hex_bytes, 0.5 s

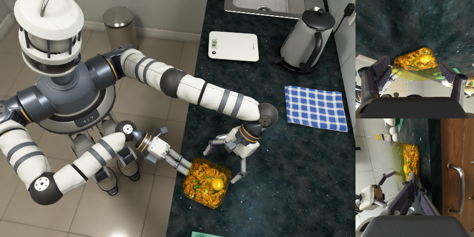R 30 832 305, 82 42 -38, -38 91 18, 0. L 143 807 302, -43 84 -32, 60 1 -80, 109. Camera 1766, 0 86 51, 100 0 0

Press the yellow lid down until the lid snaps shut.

800800800800800800FFF7EF8077D380080080016B
